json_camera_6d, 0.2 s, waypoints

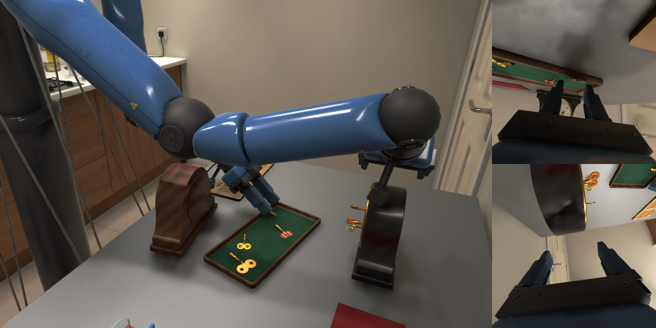R 270 3 656, 29 27 92, -92 -18 35, 86. L 56 95 854, 66 75 2, 42 -39 82, 39. Base. Camera 493, 0 -90 -44
{"right": {"position": [0.270, 0.003, 0.656], "rotation": [-0.257, 0.946, -0.199, -0.920, -0.177, 0.349], "gripper": 0.086}, "left": {"position": [0.056, 0.095, 0.854], "rotation": [-0.623, 0.533, 0.573, 0.418, -0.392, 0.819], "gripper": 0.039}, "base": [0.000, 0.000, 0.000]}

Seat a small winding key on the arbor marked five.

{"right": {"position": [0.270, 0.002, 0.656], "rotation": [-0.260, 0.946, -0.195, -0.919, -0.180, 0.352], "gripper": 0.086}, "left": {"position": [0.040, 0.089, 0.858], "rotation": [-0.585, 0.572, 0.574, 0.418, -0.394, 0.818], "gripper": 0.039}, "base": [0.000, 0.000, 0.000]}
